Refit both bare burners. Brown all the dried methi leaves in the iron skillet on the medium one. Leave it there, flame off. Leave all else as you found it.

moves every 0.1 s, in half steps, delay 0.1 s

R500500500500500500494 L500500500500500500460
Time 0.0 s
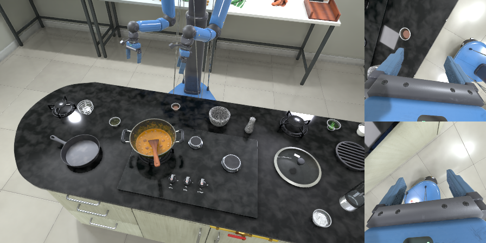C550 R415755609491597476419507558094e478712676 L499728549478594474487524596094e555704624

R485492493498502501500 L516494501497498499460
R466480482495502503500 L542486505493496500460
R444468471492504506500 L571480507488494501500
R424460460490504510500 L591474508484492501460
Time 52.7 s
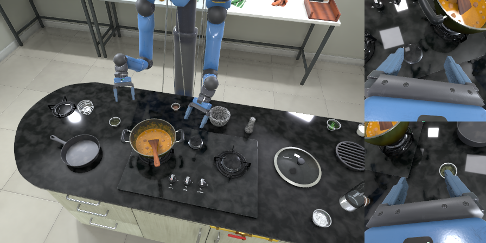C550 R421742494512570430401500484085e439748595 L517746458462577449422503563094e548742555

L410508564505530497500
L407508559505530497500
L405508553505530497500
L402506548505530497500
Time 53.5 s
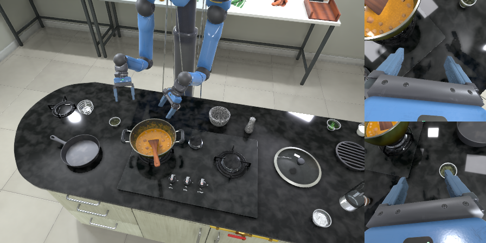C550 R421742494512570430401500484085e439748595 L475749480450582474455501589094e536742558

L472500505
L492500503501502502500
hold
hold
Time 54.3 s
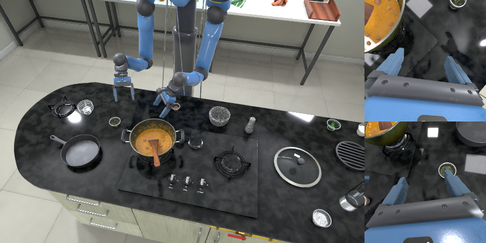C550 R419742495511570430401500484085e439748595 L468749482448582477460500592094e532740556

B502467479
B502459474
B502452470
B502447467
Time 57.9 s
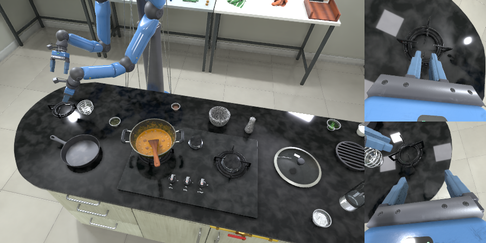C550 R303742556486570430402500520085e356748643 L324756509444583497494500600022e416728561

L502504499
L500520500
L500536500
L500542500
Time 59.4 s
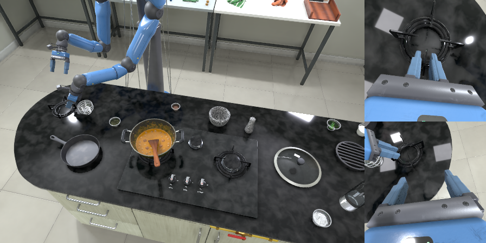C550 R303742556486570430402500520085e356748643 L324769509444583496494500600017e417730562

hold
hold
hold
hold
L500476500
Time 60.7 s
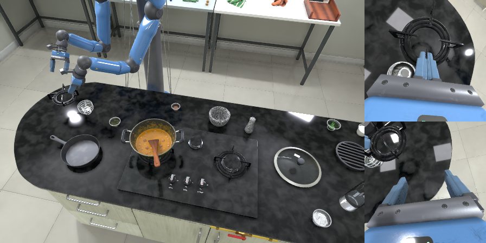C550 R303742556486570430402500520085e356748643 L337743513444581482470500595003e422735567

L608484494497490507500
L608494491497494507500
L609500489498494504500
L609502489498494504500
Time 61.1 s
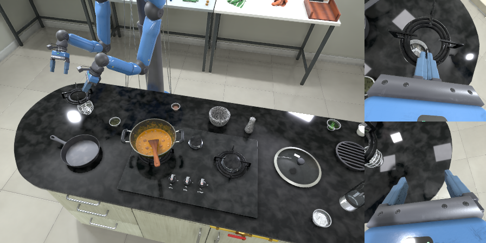C550 R303742555486570430402500520085e356748643 L361740512442578477463500593003e435742572

L609504489498494504500
L609506489498492504500
L609506489498492504500
L610506488499490503500
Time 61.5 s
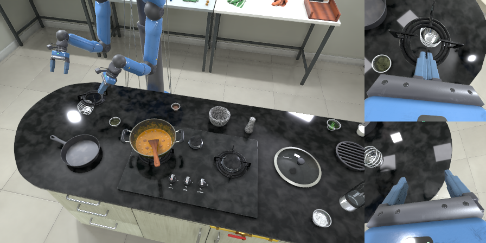C550 R303742555486570430402500520085e356748643 L387741509441576472457500590003e450747580

L611506489499486503500
L610506490497484502500
L610504490497484502500
L611504492498480501500
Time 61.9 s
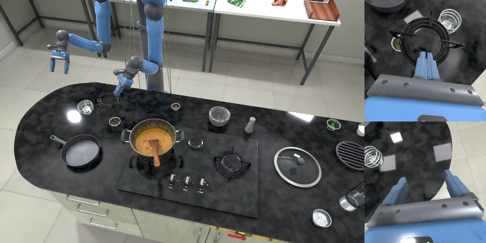C550 R303742555486570430402500520085e356748643 L408742507443575466449500586003e456749586

L612502491498478501500
L612502491498474501500
L614502492500472500500
L614500492500470500500
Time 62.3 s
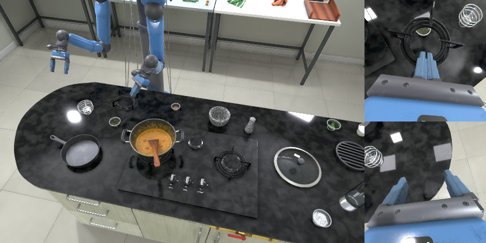C550 R303742555486570430402500520085e356748643 L432743505449574456435500576003e461750592

L614498492500470500500
L615500491500468500500
L614500490500464500500
L616500489500464500500
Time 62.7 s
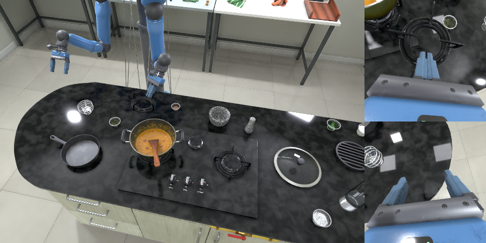C550 R303742556486570430402500520085e356748643 L457743504461575446419500559003e462750594

L616498486500464500500
L614500482502464499500
L613500478501464497500
L614502472502464499500
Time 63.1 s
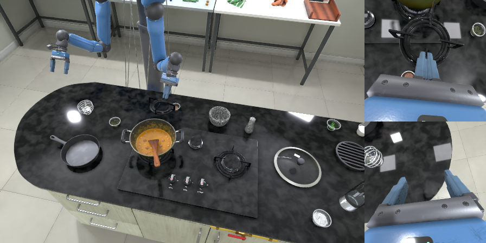C550 R303742556486570430402500520085e356748643 L481743500477576439406499535003e465750591

L612504465502466499500
L605508455503472498500
L598512445503478498500
L586516431504484499500
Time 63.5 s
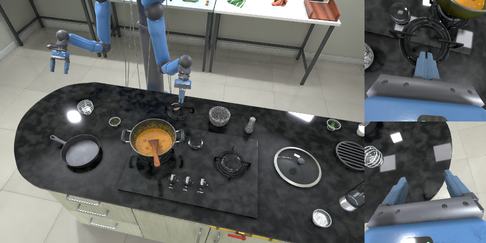C550 R303742556486570430402500520085e356748643 L504744492492578437401500513003e472748583

L575520422504492499500
L560522415506498498500
L550524410506504498500
L539526405503510498500
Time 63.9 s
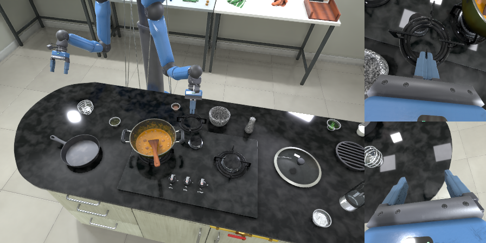C550 R303742555486570430402500520085e356748643 L519749475495581441400500508003e482742569

L532526408503514498500
L524520425504512499500
L516514445502508499500
L507506471499506498500
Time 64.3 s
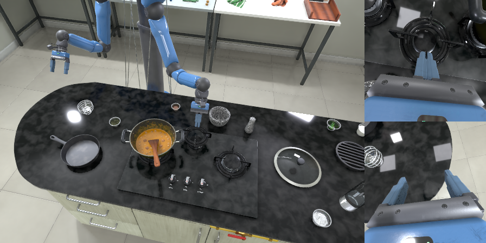C550 R303742555486570430402500520085e356748643 L526755457490583446401500517003e490732554

hold
L500496500498500501500
hold
L501500502
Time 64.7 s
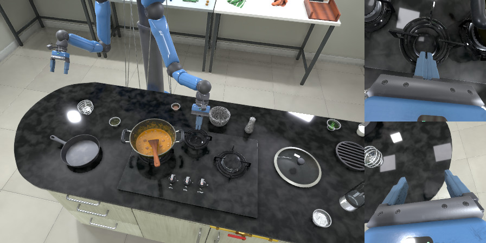C550 R303742556486570430402500520085e356748643 L526755455489583446402500519003e491730551

L498512501497500499500
L496524501
L496530501498500501500
L498528501
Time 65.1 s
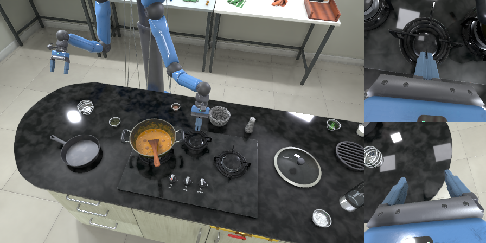C550 R303742555486570430402500520085e356748643 L526760455489583445402500519003e490731553

L501524502
L501522502
L500518500
L498514501
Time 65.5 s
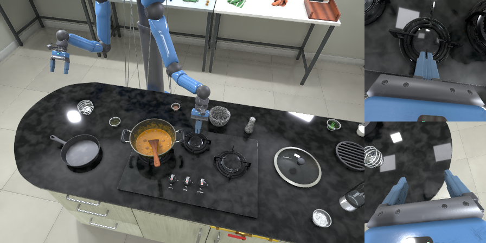C550 R303742555486570430402500520085e356748643 L526765455489583445402500519003e490732553

L498506501
hold
L501500502
hold
L500500500500500500518
hold
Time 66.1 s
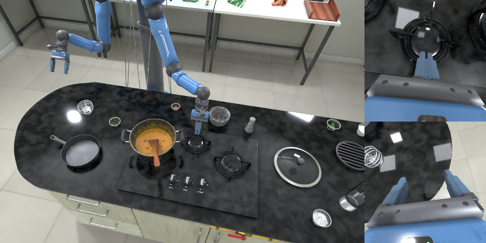C550 R303742556486570430402500520085e356748643 L526767455489583445402499519003e490732554

L500500500
hold
hold
hold
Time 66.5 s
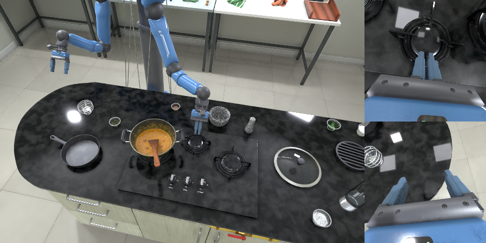C550 R303742556486570430402500520085e356748643 L526767455489583445402499519016e490732554

hold
hold
R524500489500494500460 L500474500500500500540
R552502477500486500460 L498448501500500500540
R577504467500480500460 L493426500497500499540
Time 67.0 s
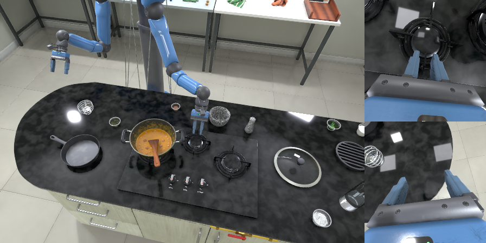C550 R305743555487570430402500518085e357748643 L526765455489583445402499519035e490732553

R591504459498476501500 L482412498496500501536
R598504455497474499460 L464404498493502500500
R600506455499474498460 L448404499490504500500
R599506457499474498500 L431414499491508501500
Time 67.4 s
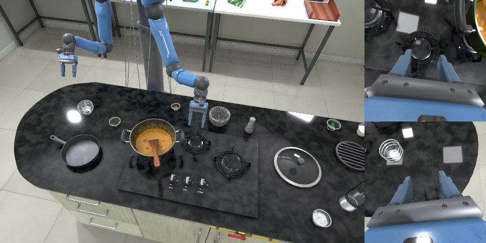C550 R324744546499570428400499501053e360749643 L521746454489581442402500519061e490730551

R597506458499474498500 L416426497491510501500
R599506457499474498500 L403440496489512502500
R599506457497476499500 L394454497489514502500
R599504457497476499500 L391464497491516501500
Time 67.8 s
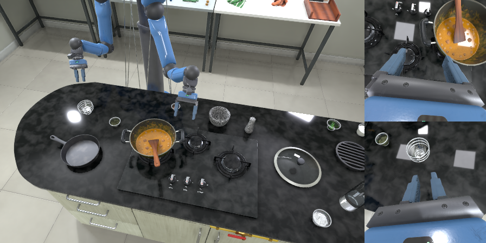C550 R346745537513570429402500482028e362749640 L504730454485576437403502525086e484731550

R599504457500476500500 L390472498492518503500
R596506456500476500500 L387480498491518504500
R596506456499478498500 L386484496491518504500
R595504459499480498500 L385490499491518504500
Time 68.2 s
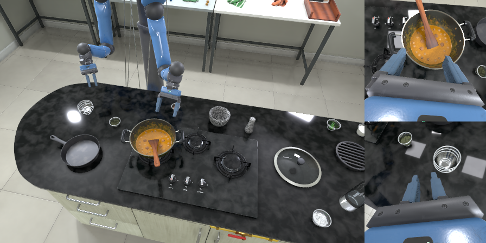C550 R368747527525569432406499465028e365747634 L479723453476571434407503537086e476734550

R592504461499480498500 L385496499492518506500
R572502467499484498500 L385500499492518506500
R550502478499490498500 L384504500492518506500
R526500489 L384508500492518506500
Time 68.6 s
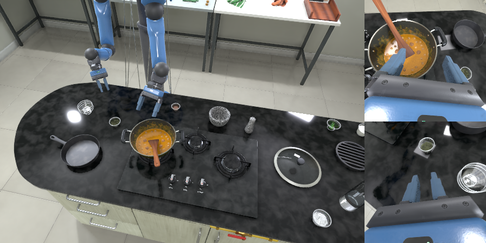C550 R387748519535569436412500452028e368745627 L454722453465566434413502549086e467736551

L385512499492518506500
L386518500493518507500
R498500501 L387522502493518507500
L391526500491516508500
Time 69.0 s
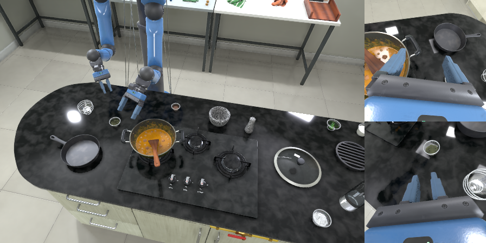C550 R390748517536568436413500451028e369745625 L428725452453560436420502560086e459738554

L392532499491516508500
L395540502493514507500
L399548501494514509500
L410562499494512509500
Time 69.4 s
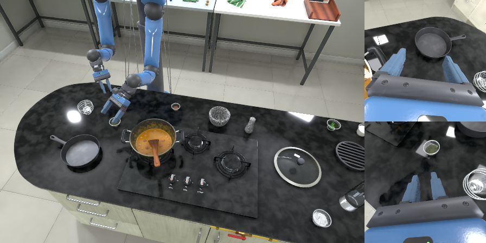C550 R390748517536568436413500451028e369745625 L404733452442554439428502569086e452739557

L422570500494508509500
L445564501496506508500
L468550500496504505500
L487528499
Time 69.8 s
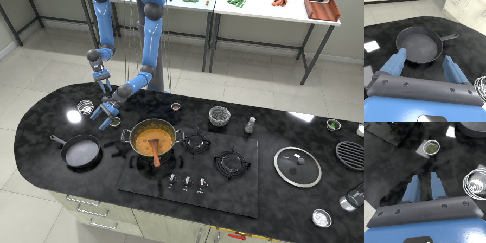C550 R390748517536568436413500451028e369745625 L386748452434547441433500574086e448740561

hold
hold
hold
hold
B501498501
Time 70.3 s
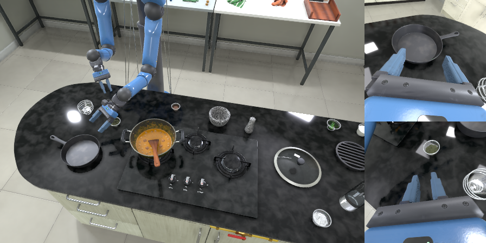C550 R390748517536568436413500451028e369745625 L385750452434547441433500575086e448740561

B501494504
B502489507
B504485510
B505480513
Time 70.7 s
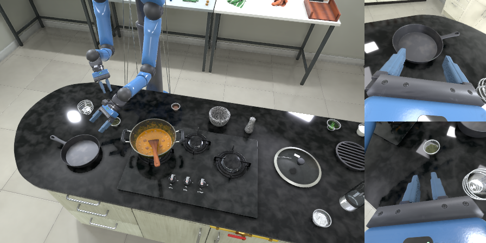C550 R389748518537568437414500449028e367745626 L386750452435547440432500574086e447740562

B506476516
B507472519
B508469521
B509465524
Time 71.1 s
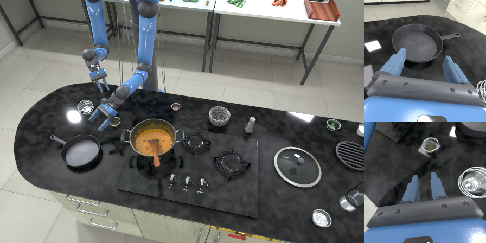C550 R384748519541568439417500444028e354745626 L384750454439547436428500569086e438740567

B510461526
B511457529
B512454531
B513451534
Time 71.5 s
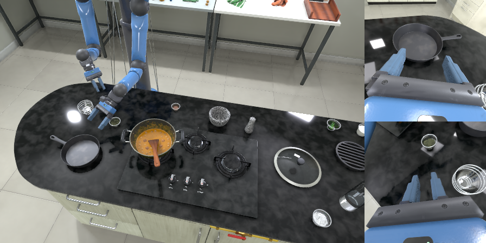C550 R378748521545568443421500438028e343745625 L383750456444547432423500564086e430740572

B514448536
B515445538
B516442539
B517439541
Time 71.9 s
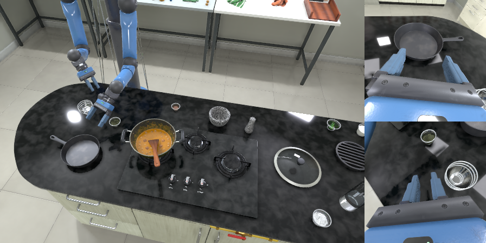C550 R369748523551568448429500430028e323745623 L381750459452547426416500555086e415740579

B517437543
B518436544
B519434545
B519432546
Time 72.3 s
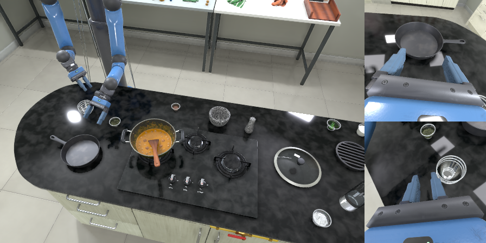C550 R355748524559568456440500420028e292745614 L377750462463547419409500542086e391740587

B519431547
B520430548
B520429548
B520428549
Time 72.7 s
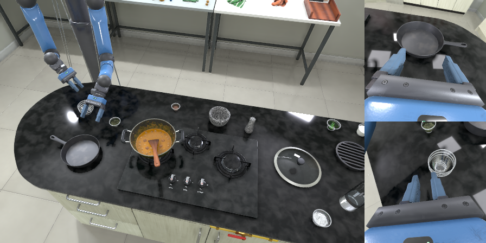C550 R344748523564568464451500413028e273745606 L374750465474547415404500530086e374740590

B520428549
B520429549
B520429549
B520429549
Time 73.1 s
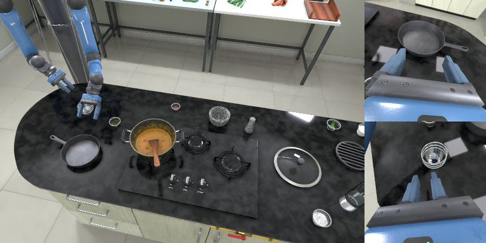C550 R332748520568568474465500406028e249745592 L370750467487547413401500515086e351740591

B520429548
B519430547
B519432546
B519434545
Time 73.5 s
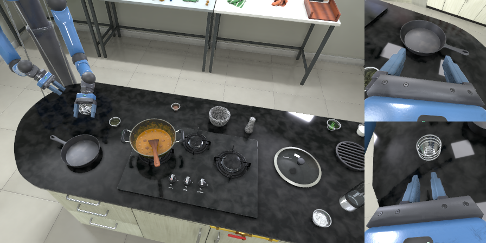C550 R320748515571568484479500402028e227745574 L365750468500547412400500500086e329740588

B518435544
B517437543
B517440542
B516442540
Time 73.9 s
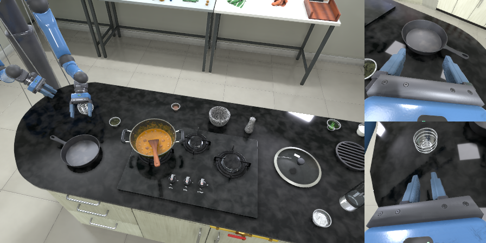C550 R308748509573568495494500400028e206745550 L360750469513547413401500485086e304740581

B515444538
B514447536
B513451533
B512454531
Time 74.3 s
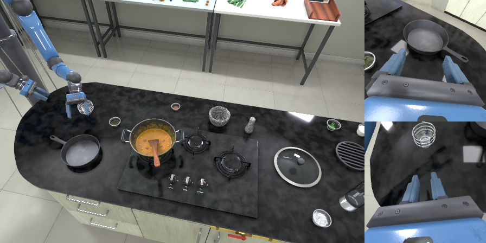C550 R302748504573568503503500400028e197745537 L357750469522547414403500475086e292740576

B511457529
B510460527
B509464525
B508468522
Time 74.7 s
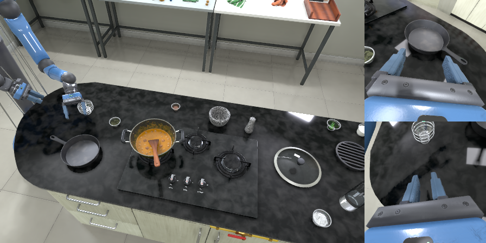C550 R295748498573568510513500401028e187745519 L354750469530547417406500466086e277740568

B507472519
B506476516
B505480514
B504485510
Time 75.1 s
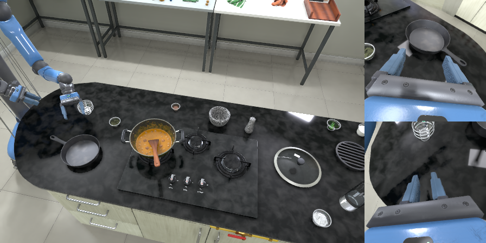C550 R293748495572568513518500402028e184745512 L353750469534547418408500462086e272740565

B503489507
B502493505
hold
B501497502
